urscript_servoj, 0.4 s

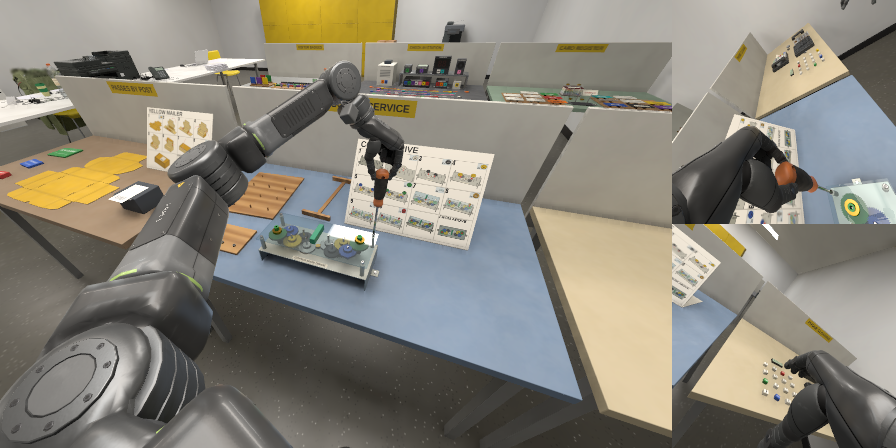R joints -31 63 46 131 58 -53 22, 406 -412 222, 42 2 -91, 91 4 42, 96, tips 15 -12 123, 21 106 124, 4 106 125, -13 107 122, -28 104 102. L joints 94 49 -70 69 104 -79 -34, 577 289 292, 1 0 -100, -58 81 0, 12, tips 15 -26 124, 16 -61 126, 7 -45 62, -11 -43 56, -22 -42 51. Torso joints 290. Base. Head 37 38. Camera 82 51 590, 60 47 -64, 60 -80 -3
servoj([-0.5419, 1.1059, 0.8052, 2.2911, 1.0081, -0.9199, 0.3912]) # right
rq_move(0) # right
set_thumb([0.015, -0.012, 0.123]) # right
set_index([0.021, 0.106, 0.124]) # right
set_middle([0.004, 0.106, 0.125]) # right
set_ring([-0.013, 0.107, 0.122]) # right
set_little([-0.028, 0.104, 0.102]) # right
servoj([1.6488, 0.8532, -1.2234, 1.2035, 1.8125, -1.3832, -0.5881]) # left
rq_move(224) # left
set_thumb([0.015, -0.026, 0.124]) # left
set_index([0.016, -0.061, 0.126]) # left
set_middle([0.007, -0.045, 0.062]) # left
set_ring([-0.011, -0.043, 0.056]) # left
set_little([-0.022, -0.042, 0.051]) # left
set_torso([0.290])
set_base([0.000, 0.000, 0.0000])
set_head([0.6450, 0.6621])

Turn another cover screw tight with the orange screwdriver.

servoj([1.6506, 0.8588, -1.2251, 1.2137, 1.8043, -1.3763, -0.5574]) # left
rq_move(255) # left
set_thumb([0.016, -0.036, 0.122]) # left
set_index([0.016, -0.052, 0.123]) # left
set_ring([-0.011, -0.043, 0.055]) # left
set_base([0.000, 0.000, -0.0001])
